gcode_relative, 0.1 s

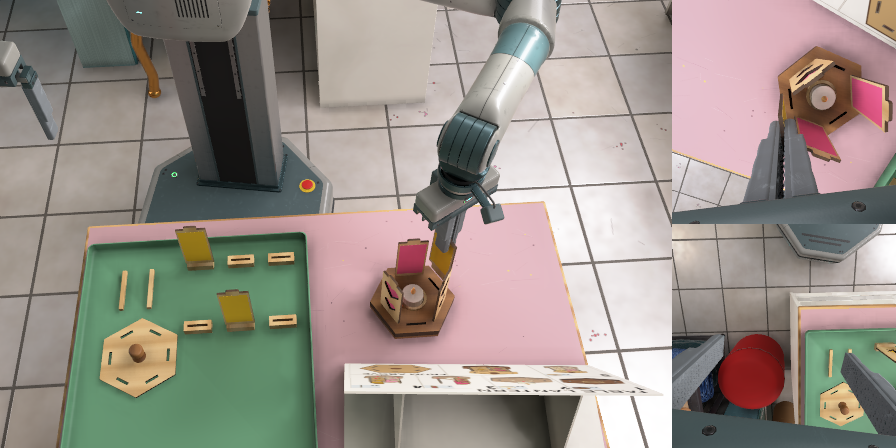R 496 -167 1148, 0 0 -100, 0 100 0, 128. L 540 547 989, -1 -1 -100, 65 -76 0, 3. Base. Camera 1227 446 2055, -55 -7 -83, -11 99 -1

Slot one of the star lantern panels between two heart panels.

T1 G91 G1 X-0.4 Y0.0 Z0.2
T2 G91 G1 X2.0 Y-0.6 Z-3.0 A0.0 B0.0 C0.0 S0.0
